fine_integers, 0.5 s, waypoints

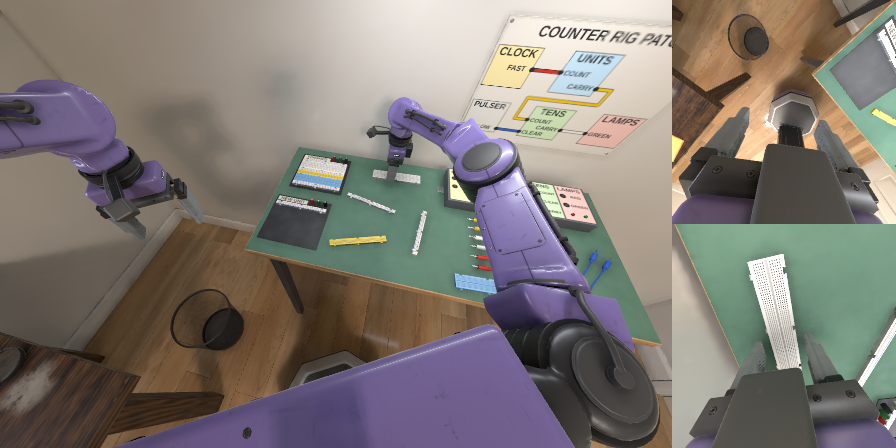R 666 -372 846, 0 0 -100, -89 46 0, 57. L 460 220 1046, 0 0 -100, 10 -100 0, 94. Camera 120 -19 1419, 55 -15 -82, -27 -96 0
66643,-37163,84640,16298,-26841,5,5700,46012,21997,104598,-31376,-1504,-3,9400

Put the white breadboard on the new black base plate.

66662,-37171,83704,16293,-26847,11,5700,45998,21984,104609,-31375,-1503,-5,9400
